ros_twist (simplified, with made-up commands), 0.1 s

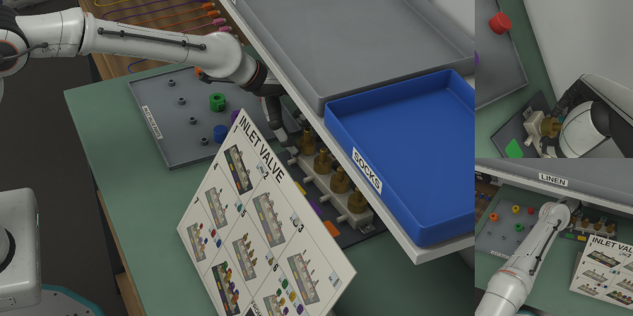R 786 27 65, 24 -43 -87, 88 48 1, 25, tips 21 34 177, 21 99 178, 9 62 104, -14 58 93, -31 56 84. Base. Camera 407 -1131 1130, 14 72 -68, 98 -22 -3

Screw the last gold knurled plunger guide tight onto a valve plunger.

twist: {linear: {x: -0.006, y: -0.005, z: -0.003}, angular: {x: 0.13, y: 0.03, z: 0.43}}
gripper: {position: 0.024}
thumb: {thumb_x: 0.000, thumb_y: 0.000, thumb_z: 0.000}
index: {index_x: 0.000, index_y: 0.000, index_z: 0.000}
middle: {middle_x: -0.010, middle_y: -0.001, middle_z: 0.004}
ring: {ring_x: 0.000, ring_y: 0.000, ring_z: 0.000}
little: {little_x: 0.000, little_y: 0.000, little_z: 0.000}
cmd_vel: {linear: {x: 0.000, y: 0.000}, angular: {z: 0.00}}
